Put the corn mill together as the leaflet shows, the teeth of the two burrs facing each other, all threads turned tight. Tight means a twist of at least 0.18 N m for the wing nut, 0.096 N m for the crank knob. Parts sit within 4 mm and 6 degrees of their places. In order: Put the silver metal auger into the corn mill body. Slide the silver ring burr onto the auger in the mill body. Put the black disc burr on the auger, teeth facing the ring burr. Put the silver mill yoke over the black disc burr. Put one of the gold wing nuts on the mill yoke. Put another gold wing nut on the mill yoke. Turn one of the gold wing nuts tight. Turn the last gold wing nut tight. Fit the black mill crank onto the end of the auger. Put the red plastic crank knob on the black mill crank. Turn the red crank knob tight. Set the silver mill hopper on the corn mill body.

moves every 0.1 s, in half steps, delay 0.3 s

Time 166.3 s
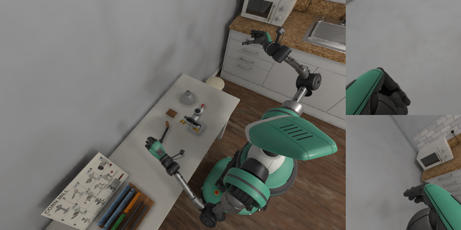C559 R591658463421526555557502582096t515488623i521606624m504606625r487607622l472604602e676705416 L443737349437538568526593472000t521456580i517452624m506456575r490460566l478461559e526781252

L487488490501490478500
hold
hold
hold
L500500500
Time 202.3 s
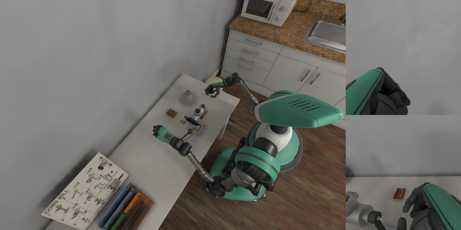C559 R543757438455564438419500559003t518534607i518560607m506543574r490540566l478539560e641785425 L455733366439553559552583479000t521456580i517452624m506456575r490460566l478461559e543783289

Rt500476517i500527518m498512534
Rt498462515i503538513m498540547
Rt500464507i505529505m500555536
Rt498478500i506515500m502550517
Rt498490498i504507498m502529502
Rm501512500
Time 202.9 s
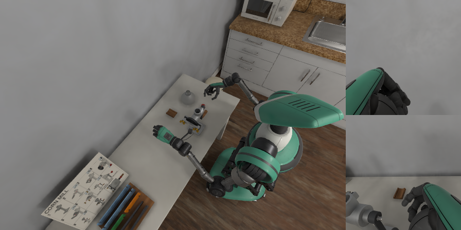C559 R543757438455564438419500559044t518512623i518587626m505554609r490540566l478539560e641785425 L455733366439553559552583479000t521456580i517452624m506456575r490460566l478461559e543783289

hold
Ri500501500m500499500
R503494510508498496500t500505501i500496500m500493500
R508488523519494491500t500511502i500491500m500489500
R509490532528490489500t500512501i500490500m500488500
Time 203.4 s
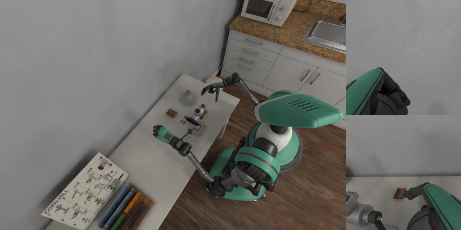C559 R543757438455564438419500559096t515488623i524602626m506606625r490540566l478539560e641785425 L455733366439553559552583479000t521456580i517452624m506456575r490460566l478461559e543783289

R505502534532486487500t500513500i500490499m500488500
R499520532534486485500t500510500i500490500m500488500
R493536530534486485500t500511500i500489500m500488500
R487550525534486485500t500512500i500489500m500488500
R481558523534486485500t500510500i500496500m500495500
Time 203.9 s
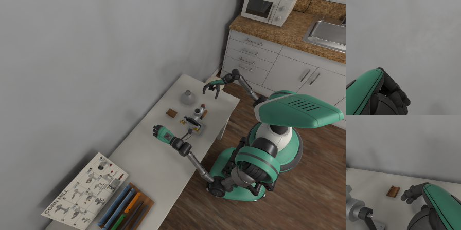C559 R544757443464576447415496553075t515501625i523591626m506592625r490540566l478539560e640780433 L455733366439553559552583479000t521456580i517452624m506456575r490460566l478461559e543783289

R479568519534486485500t500503500i500496500m500496500
R478574516534486485500t500503500
R479578512534486485500t500503499i500496499m500497499r500500499l500500499
R480576507534486485500t501514498i500492499m500492498r500500497l501501498
R483572503534486485500t500503500i500498500m500498500r499500500l501500500
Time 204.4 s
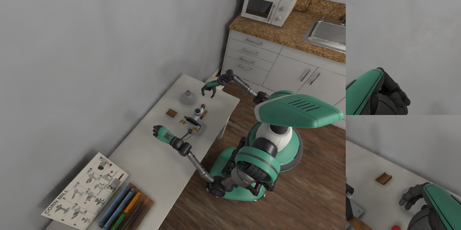C559 R541770451481593468409496541048t515516625i523579626m506578626r490540566l478539560e640775439 L455733366439553559552583479000t521456580i517452624m506456575r490460566l478461559e543783289

R487568500534486485500t500498501i500502501m500502501r500500501
R493548500526490489500t499493501
R498524499
hold
R500500500502500501500
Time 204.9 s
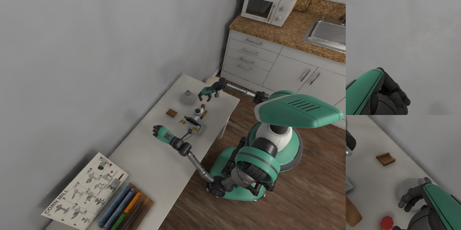C559 R537789454498600495404500528037t515521624i523574625m506574625r490540566l479539559e639774439 L455733366439553559552583479000t521456580i517452624m506456575r490460566l478461559e543783289

R500498500
hold
R500502500
R497518500
R494536501497498500500
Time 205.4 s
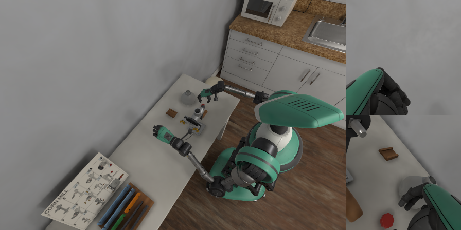C559 R537792454500600501404500526044t515517625i523576626m506577626r490540566l479539560e639774439 L455733366439553559552583479000t521456580i517452624m506456575r490460566l478461559e543783289

R493554502
R493558502499498502500
R496554499500498500500
R498542499
R500522500
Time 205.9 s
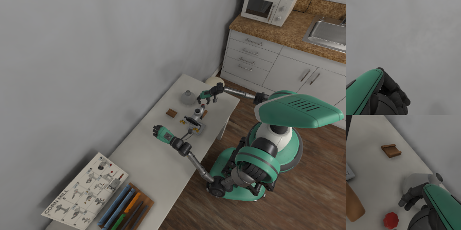C559 R536800454500600499403500526044t515517625i523576626m506577626r490540566l479539560e640776438 L455733366439553559552583479000t521456580i517452624m506456575r490460566l478461559e543783289

hold
hold
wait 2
R502504501t500505500i500495500m500496500
R502510501502500501500t500507500i500494500m500495500
Ri500493500m500494500
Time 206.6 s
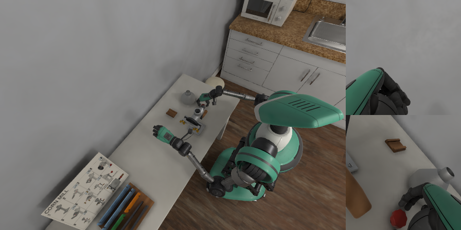C559 R536807454500600500403500525044t515517625i523576626m506577626r490540566l479539560e641777436 L455733366439553559552583479000t521456580i517452624m506456575r490460566l478461559e543783289

Rt500505500i500493500m500494500
Rt500505500i500493500m500494500
Rt500500499i500498500m500494500
Ri500499499m500494500
Rt500502500i500497499m500499500
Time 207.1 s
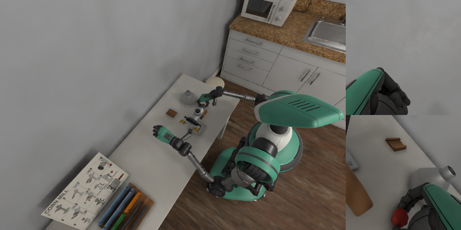C559 R536809454500600500403500525031t515523625i523569626m506570626r490540566l479539560e641778436 L455733366439553559552583479000t521456580i517452624m506456575r490460566l478461559e543783289

Rt501511498i499492498m500498498r500500499l500500499
Rt501517497i499491498m500496497r500500497l500500497
Rt501518496i499491498m500494497
Ri499490498r500500497
Rt502516496m500494498r500500497l501501497
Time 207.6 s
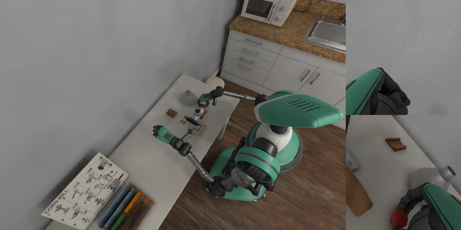C559 R536809454500600500403500525028t515523625i524566626m506566626r490540566l479539560e641778436 L455733366439553559552583479000t521456580i517452624m506456575r490460566l478461559e543783289

Ri498489497
Rt503517496r500500497
Rm500493498r500500497l500500498
Rt503518496l500500498
Rt502518495r499501497l500500498
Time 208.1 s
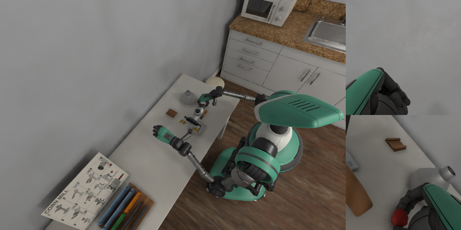C559 R536809454500600500403500525026t514525624i524566626m506565625r491540561l479540555e641778436 L455733366439553559552583479000t521456580i517452624m506456575r490460566l478461559e543783289

R500496500t502519495i498489497l500501498
R500476500i498488496
R503452500499500502500m500493497r500501499l500501499
R510440497491502508500t503520494r500502499l500501499
R518444493483506517500
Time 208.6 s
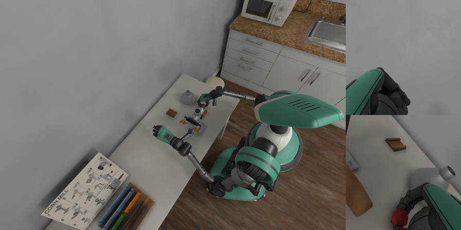C559 R536809454500600500403500525026t515525624i524566626m506565625r490540558l479540552e641778436 L455733366439553559552583479000t521456580i517452624m506456575r490460566l478461559e543783289

R522456491477508525500t503522494i498487496m499492497
R523464492474510528500e547516477
R524470495473508527500r500501500
R521472498471508526500
R520472503471508526500
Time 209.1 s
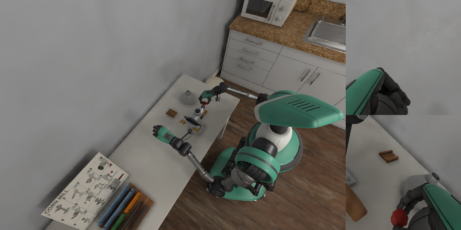C559 R538796453489599491404492528025t515525624i524566626m506565625r490542556l478542551e646777436 L454733366439553559552583479000t521456580i517452624m506456575r490460566l478461559e543783289

R519474504471508526500
R516476505471506526500
R514476505469504525500
R512478507468504526500
R511478506469504525500
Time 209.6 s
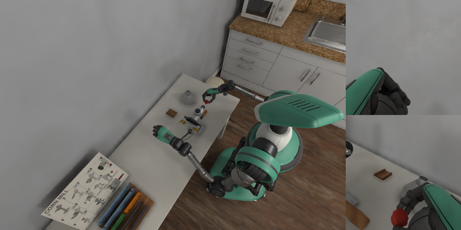C559 R543789452465589470411477539025t515525624i524566626m506565625r490543556l478542551e656781430 L455733366439553559552583479000t521456580i517452624m506456575r490460566l478461559e543783289

R508480506468502523500
R505478506468500523500
R504480505468500523500
R502480501466500522500
R499480494466498522500
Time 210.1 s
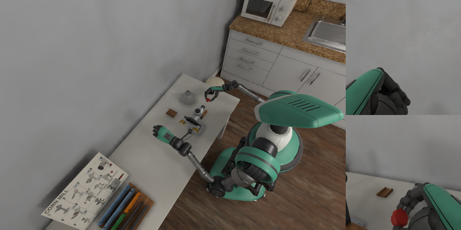C559 R545782452446568451418470549025t515525624i524566626m506565625r490543556l478542551e659784423 L455733366439553559552583479000t521456580i517452624m506456575r490460566l478461559e543783289

R496478489467494521500
R491478481467492521500
R489476474466490519500
R486476462467490518500
R484472451467488518500
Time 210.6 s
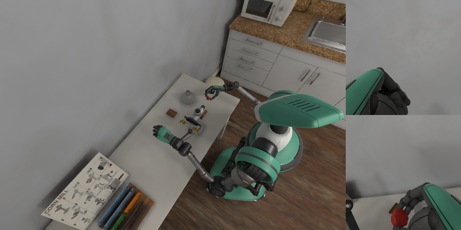C559 R545776451436539434423469556025t515525624i524566626m506565625r490543556l478542551e656788417 L455733366439553559552583479000t521456580i517452624m506456575r490460566l478461559e543783289

R480468436467486518500
R481470429469484515500e491508478
R487478450481488509500e502502494
R497492480e505500504
R501498498499500502500e502500501
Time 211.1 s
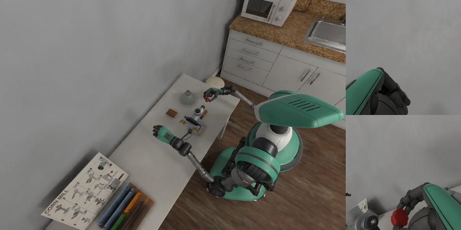C559 R541768441439508421423472557025t515525624i524566626m506565625r490543556l478542551e649791409 L455733366439553559552583479000t521456580i517452624m506456575r490460566l478461559e543783289

R502500501e502500501
Re500498500
hold
R498500499498498499500
R494502495496498499500t502521494i498486496m501493498
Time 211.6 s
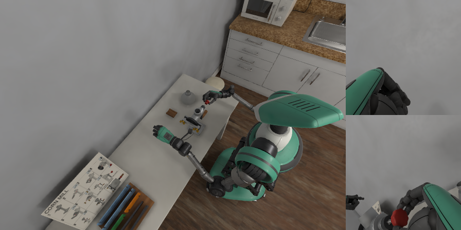C559 R539765434443498418421473556025t515525624i524566626m506565625r490543556l478542551e650791408 L455733366439553559552583479000t521456580i517452624m506456575r490460566l478461559e543783289

R490502493496498499500
R490502490494498501500
R492500491494496501500
R492500491
R492500491
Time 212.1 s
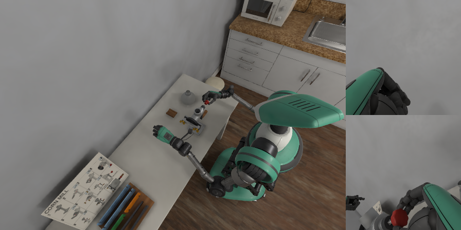C559 R539766434443497418421474555025t515525624i524566626m506565625r490543556l478542551e649791408 L455733366439553559552583479000t521456580i517452624m506456575r490460566l478461559e543783289

R493500490498500499500
R493500490
R493500490
R493500490
R493498490
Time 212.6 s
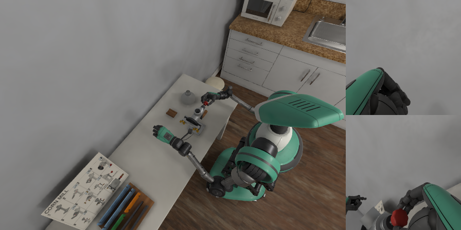C559 R536766431445494417420476555025t514525624i524566626m507565625r490543556l478542551e647791408 L455733366439553559552583479000t521456580i517452624m506456575r490460566l478461559e543783289

R493500490e504500505
R493500490e505500506
Re504500505
R500500500e497500498
hold
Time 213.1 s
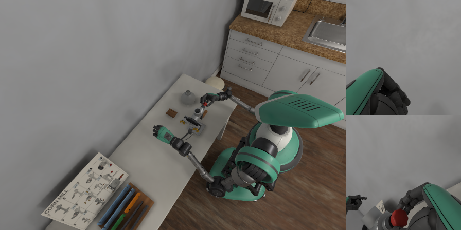C559 R535765429445494417420476555025t514524624i524565626m507564625r490543556l478542551e647792407 L455733366439553559552583479000t521456580i517452624m506456575r490460566l478461559e543783289

hold
hold
hold
hold
R497502498
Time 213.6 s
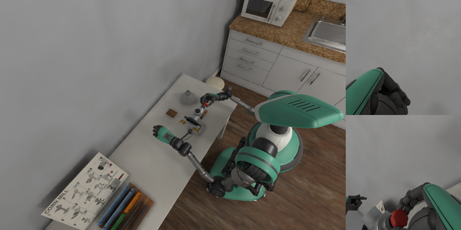C559 R535765429445494417420476555025t514524624i524565626m507564625r490543556l478542551e647792407 L455733366439553559552583480000t521456580i517452624m506456575r490460566l478461559e543783289

R497502498498498496500t504522494m499495498
R498502496483498475500
R498502496471496451500
R500502497464494438500
R500502497460494436500
R501504496460496433500
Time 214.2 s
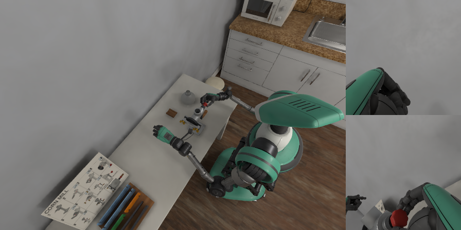C559 R535766429445494417418483555025t515524625i524565626m506564625r490543556l478542551e649791409 L455733366439553559552583479000t521456580i517452624m506456575r490460566l478461559e543783289

R501502496460494433500
R501502496462494434500
R501502496460494436500
R501502496460494436500
R502500497464494438500
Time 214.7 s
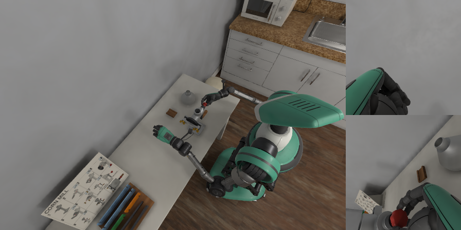C559 R535766429445494417424545547025t516524625i524565626m506563624r490543556l478542551e657783426 L455733366439553559552583479000t521456580i517452624m506456575r490460566l478461559e543783289

R501500498475494459500t501523494m500497500
R500500497490496483500
hold
R500500497500498500500
hold
